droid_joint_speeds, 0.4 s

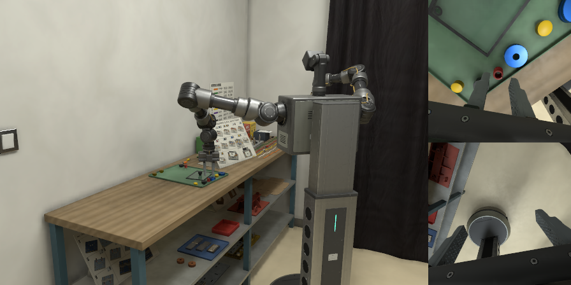R joints 123 28 -123 90 -74 29 148, 569 -274 255, 0 0 -100, 0 -100 0, 110. L joints -20 108 -16 132 -51 -9 -58, 273 504 53, 0 0 -100, -13 -99 0, 32. Torso joints 760. Base. Camera -1545 846 612, 96 -20 -20, -20 -98 0

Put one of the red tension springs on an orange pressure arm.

[0.00, -0.01, 0.00, 0.00, 0.00, 0.00, 0.00, 0.00, -0.12, -0.09, 0.08, -0.07, -0.01, -0.05, -0.07, 0.71, 0.000, 0.000, 0.000, 0.000]
